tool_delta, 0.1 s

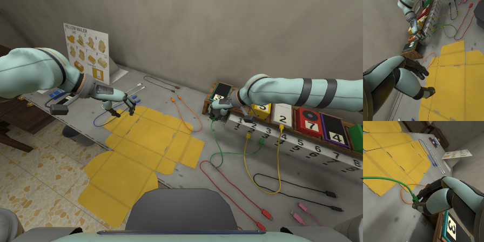R 144 409 320, 2 100 4, -90 0 43, 6, tips 18 30 104, 21 50 106, 6 47 105. L -195 318 265, 0 100 0, -93 0 -37, 28, tips 13 -19 104, 20 -59 105, 5 -60 105. Base. Head 0 48. Camera 535, 0 81 59, 100 0 0

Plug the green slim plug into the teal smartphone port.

R504487545500502496494t499517494i498490496m499491495 L500500500500500500501t500500500i500500500m500500500 B500500500
